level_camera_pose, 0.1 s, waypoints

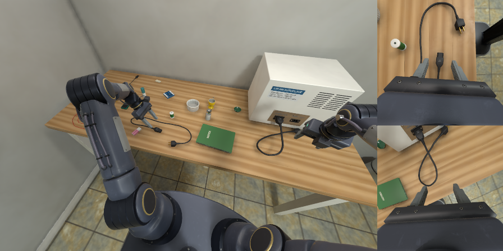R 465 451 284, 22 93 30, 81 0 -59, 66. L -212 614 521, 47 87 -16, -33 0 -94, 58. Base. Camera 697, 0 78 62, 100 0 0
R616613321522593530581500441066 L447654380547587484467500406058 B500500500

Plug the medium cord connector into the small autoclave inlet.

R616613321522593530581500442066 L447655380548586484467500405058 B500501500
